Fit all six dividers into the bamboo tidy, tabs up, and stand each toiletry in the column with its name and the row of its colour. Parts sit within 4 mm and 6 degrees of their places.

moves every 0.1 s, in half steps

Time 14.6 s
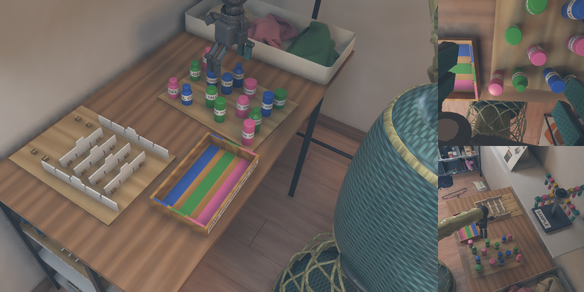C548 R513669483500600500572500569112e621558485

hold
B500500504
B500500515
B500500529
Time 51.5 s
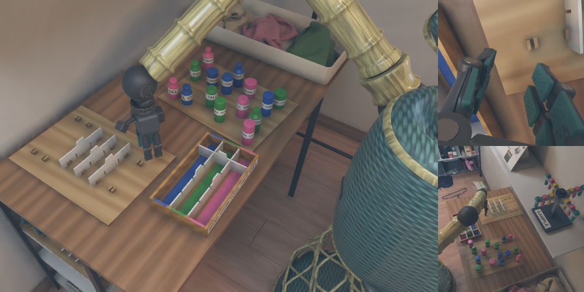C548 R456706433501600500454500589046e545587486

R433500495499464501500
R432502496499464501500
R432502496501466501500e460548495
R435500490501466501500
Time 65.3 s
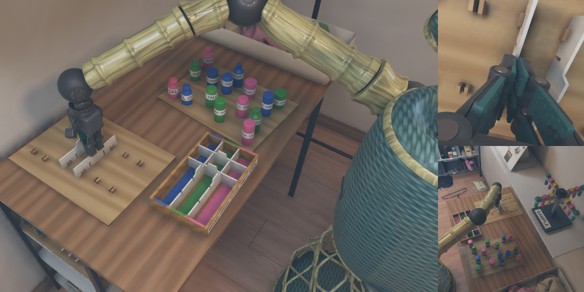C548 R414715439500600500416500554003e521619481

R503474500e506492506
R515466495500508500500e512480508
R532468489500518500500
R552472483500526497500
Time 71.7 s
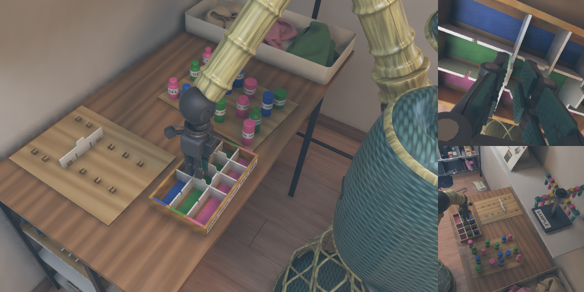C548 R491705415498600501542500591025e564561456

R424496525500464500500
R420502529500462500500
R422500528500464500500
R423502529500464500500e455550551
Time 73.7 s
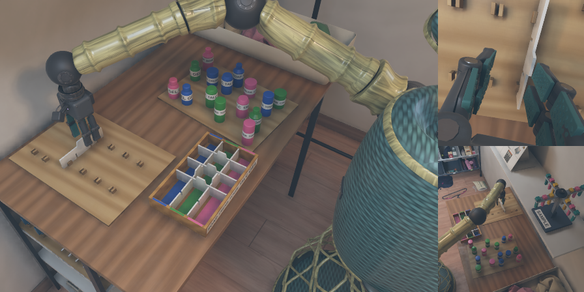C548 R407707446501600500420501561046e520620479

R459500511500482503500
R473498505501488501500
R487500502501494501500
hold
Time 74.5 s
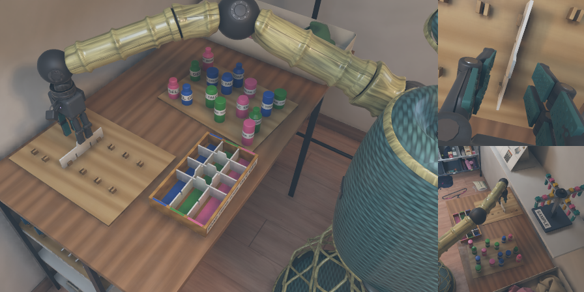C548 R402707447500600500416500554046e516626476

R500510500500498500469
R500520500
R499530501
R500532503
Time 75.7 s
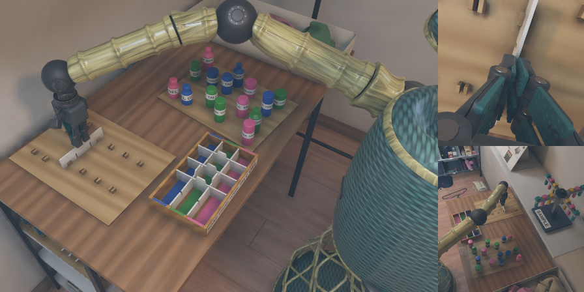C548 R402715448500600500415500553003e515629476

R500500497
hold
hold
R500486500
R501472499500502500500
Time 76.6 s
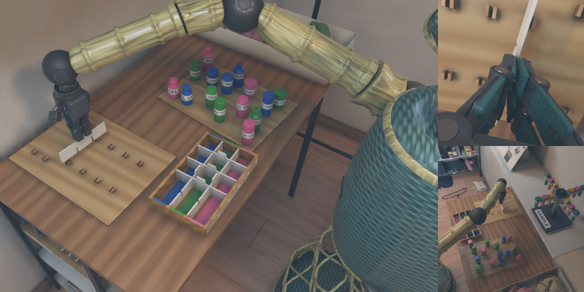C548 R407705444499600500422499562003e520620478

R574494460499536499500e536436515
R573494461499538499500e534440508
R574494463500538497500e535442503
R575494461500538497500e535442498
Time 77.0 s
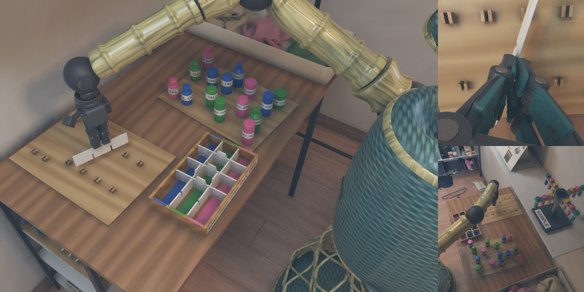C548 R423704436499600500442499581003e528606480

R573494461499538499500e534442493
R574494460499538499500e535442489
R575494461500538497500e535444483
R574494460500536497500e535446478
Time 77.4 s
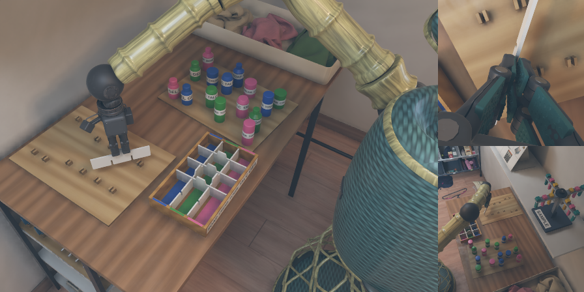C548 R439703427500600500467500594003e536593478

R573494461500536500500e536446474
R573494461500538500500e537448472
R574492460499538499500e536450468
R572494458500538497500e536450462
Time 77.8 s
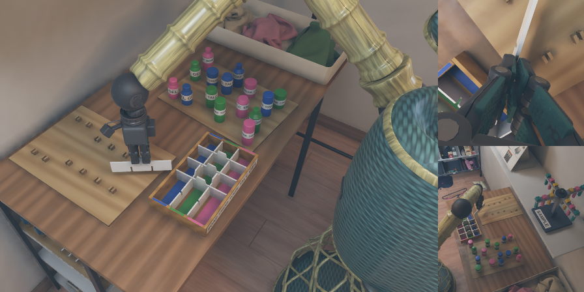C548 R455702419499600500495500600003e544581471

R574494460501536499500e536452459
R574494460500536500500
R574494460499536499500
R573494461499536499500
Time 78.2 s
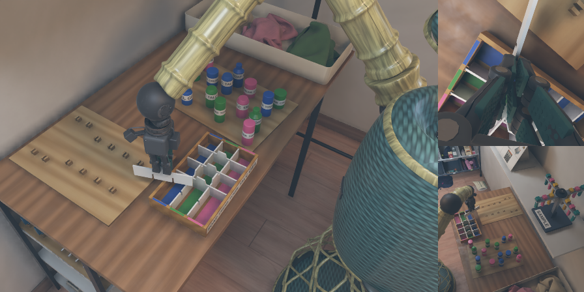C548 R471701410499600500523500597003e552570461

R571494463500536497500
R567496464500534497500e538466457
R554500472498528496500e523480475
R538504481496518493500e507494496
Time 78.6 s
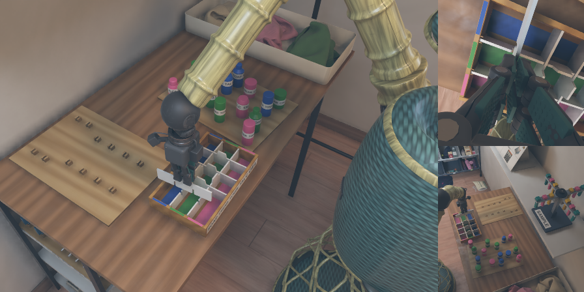C548 R486700402501600500546500589003e560563452

R518506490494510492500
R506506497496504493500
R501502499497500494500
hold
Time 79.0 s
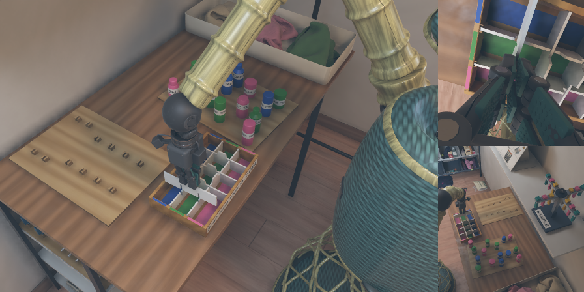C548 R488701401506600497551500586003e559564454

R500500500
hold
hold
R497508500
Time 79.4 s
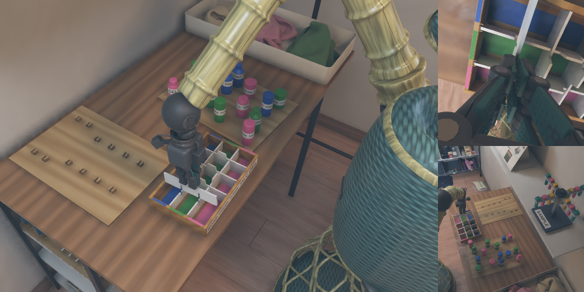C548 R488701401506600497550500586003e559564454

R497516500503500500500
R497520500
R497518500
R499512501
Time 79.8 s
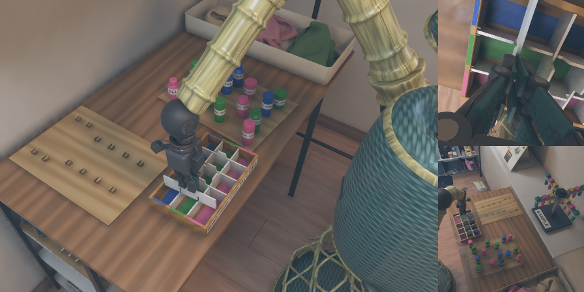C548 R487706401506600498550499586003e557565452

R497508503500500503500
R499506499503500506500
R500508497504500507500
R501516499504500507500
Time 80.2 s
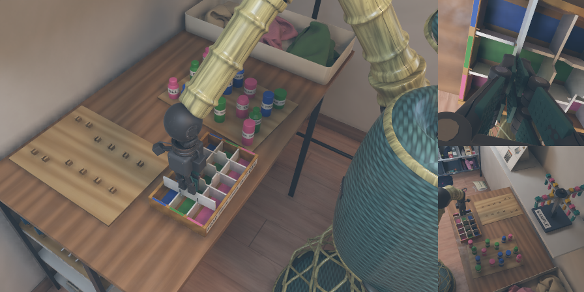C548 R487707401503600499550499586003e557565449

R503522500503500506500
R501528499
R501532499
R500528500500500500500
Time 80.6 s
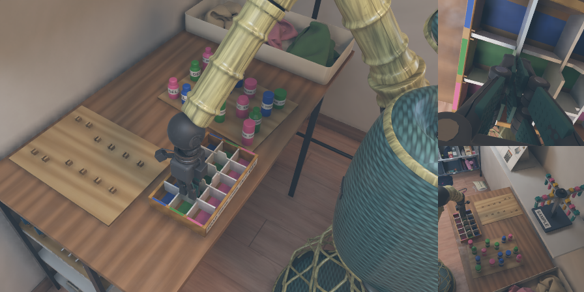C548 R488714401501600501550499586003e555566444

R501520501
R501510499
hold
hold
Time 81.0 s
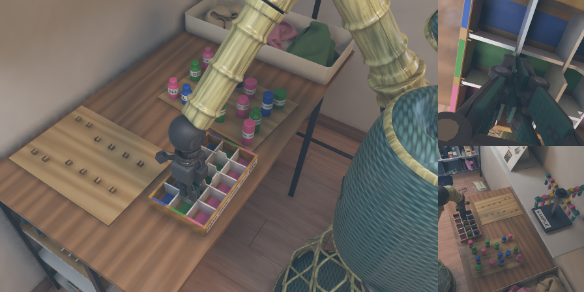C548 R488715401500600501550499586003e554566443

R500506500500500500511
hold
hold
hold
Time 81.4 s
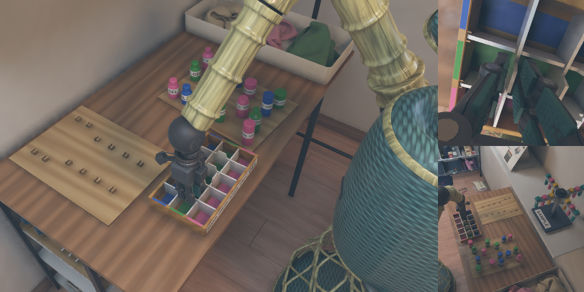C548 R488716401501600501550499586017e554567443

R501492499
R500484500e509494511
R500472500e515490517
R500460500
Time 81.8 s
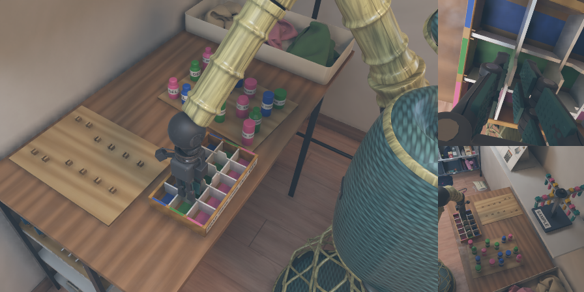C548 R488711401500600501550499586017e555566445

R500460500
R500472500
R500486500
hold
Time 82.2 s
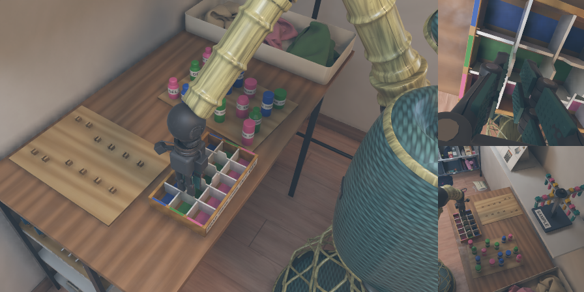C548 R488706401500600501550499586017e559563447

hold
hold
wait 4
B500500497
B500500486
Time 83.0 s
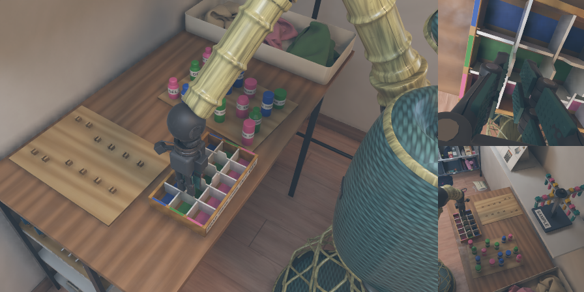C548 R488706401500600501551499586017e559563447

R501500499 B500500469
R501500501 B500500454
R502500504 B500500442
B500500435
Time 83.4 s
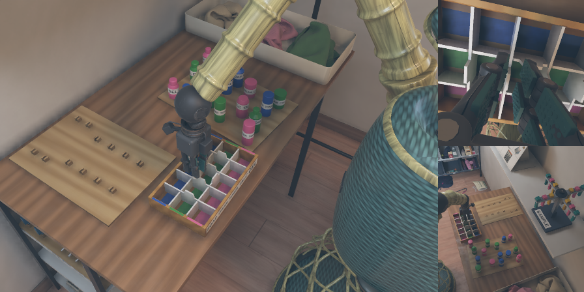C548 R492706420501600501561499579017e568563456

B500500430
B500500431
B500500436
B500500445
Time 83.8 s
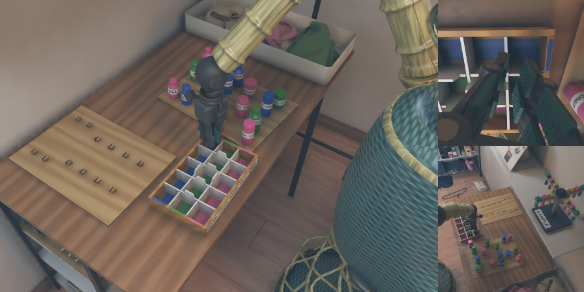C548 R503706448501600500576499565017e585563468

B500500457
B500500472
R497500497
hold
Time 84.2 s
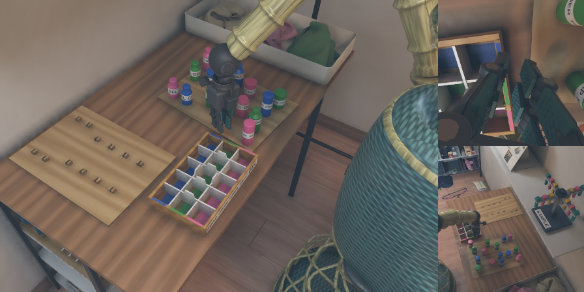C548 R509706460501600500582499558017e593563472

hold
hold
R501498499
hold
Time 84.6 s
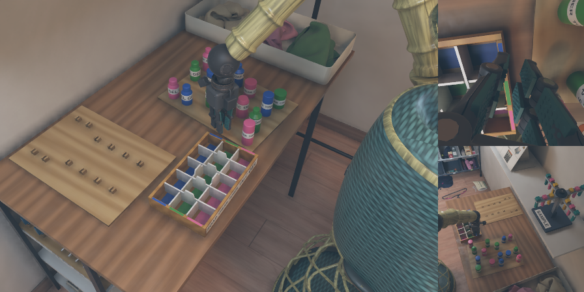C548 R509706459501600501581499558017e593563472

hold
hold
hold
R501488501
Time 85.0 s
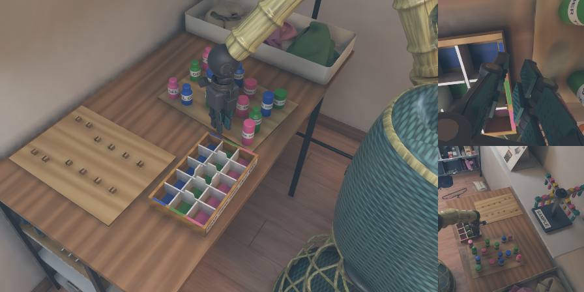C548 R509706459501600501581499558017e593563472

R503476508500500500540
R514472532500498500540
R526478560500498500539
R533488584500498500500
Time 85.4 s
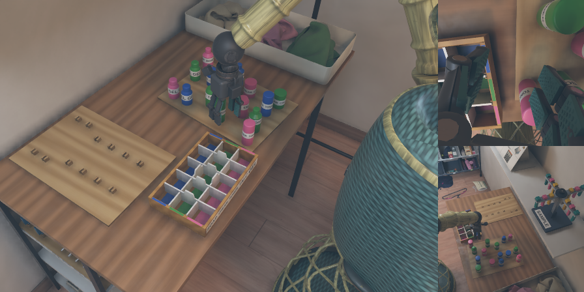C548 R513701468501600501581499559061e599561476

R536496592500498500500e546502562
R538500594500498500500
R539500595500496500500
R538500594
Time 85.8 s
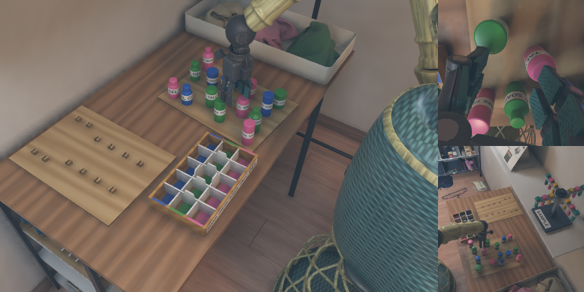C548 R521701489500600500579500561061e609562489

R538500594500498500500e545510554
R538502594500496500500e548512557
R539502595e547514552
R536500592503498500500e544514547
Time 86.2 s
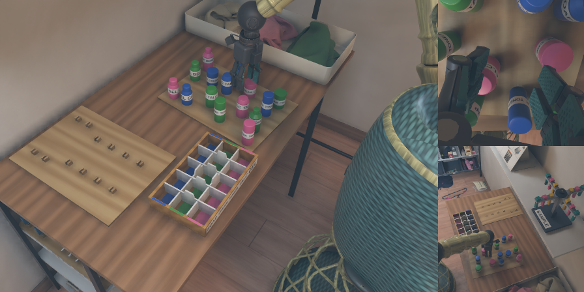C548 R530701509500600499578501562061e620564501

R533500584503498500500
R526510566501498499500
R518522545
R509524522
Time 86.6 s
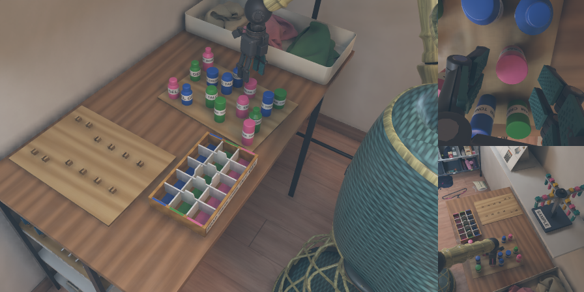C548 R535704522500600499577500563061e626568509

R502518507
hold
R499504499
hold
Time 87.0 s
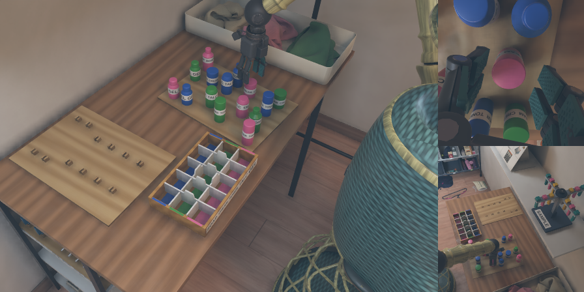C548 R536706523500600500577500563061e625569510

hold
R503506494500498500493
R505516491
R504528493
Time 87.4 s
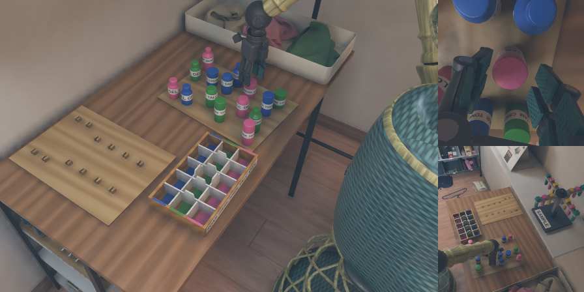C548 R536708521500600500577500564054e624569510

R501532496
R499526499
R500516500e495508509
R501508499
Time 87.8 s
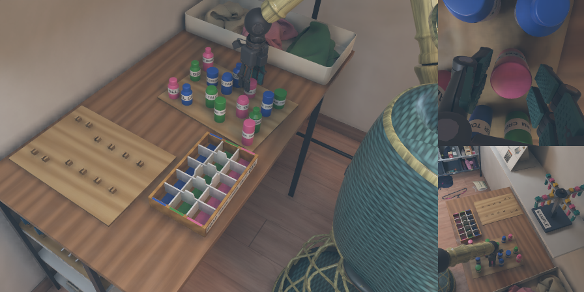C548 R536714521500600500577500564054e621571511

hold
hold
R499498499501500501487
hold
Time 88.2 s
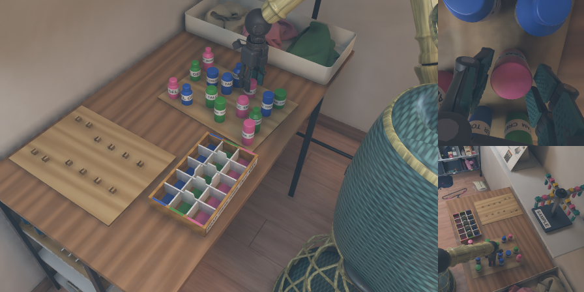C548 R536714521500600500577500564050e621571511

hold
R500500500
hold
R500500500500500500497
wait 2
R500486500
R500468500
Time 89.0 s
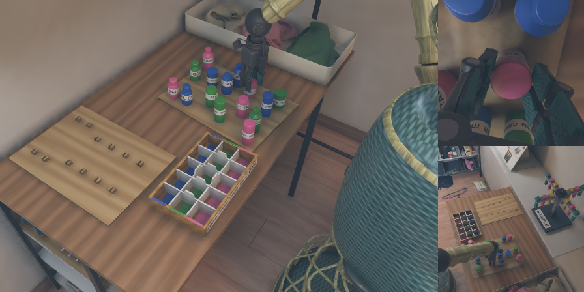C548 R536713521500600500577500564043e621570510

R501440499
R500418497e549476489
R497406486
R492408471499498499500
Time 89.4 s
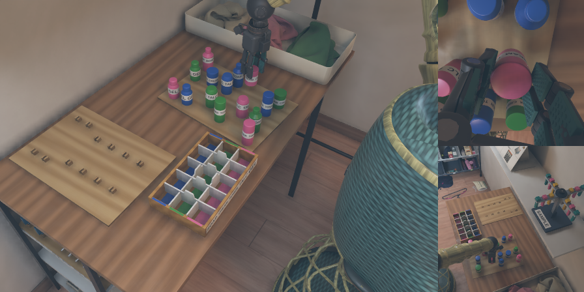C548 R536699521500600501577500564043e631565507

R484440438499494499500
R476476406500492500500
R473496395500492500500e468484458
R472498393500492500500e466488463
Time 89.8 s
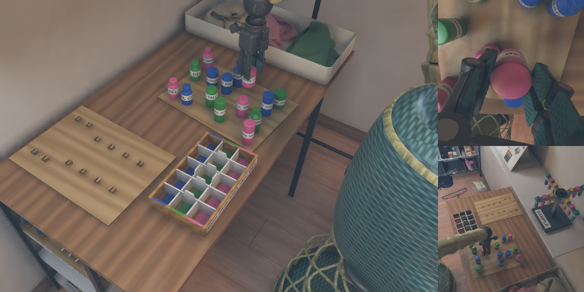C548 R531689503500600501574500568043e629560498

R474500393499490499500
R474502393499490499500
R472502393499492501500
R473500392499492501500e462492456
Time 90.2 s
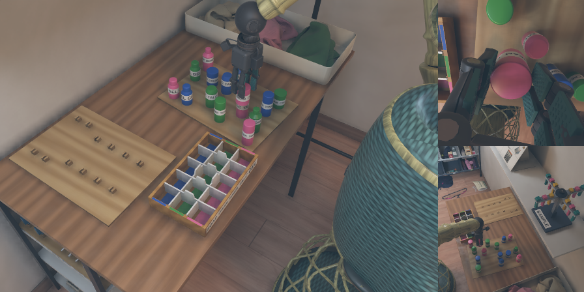C548 R525689480500600501569499573043e620557487

R473498392499492501500e461496457
R473500395499492501500e461496454
R472500393499490499500e459498450
R473500392499490499500e459500450
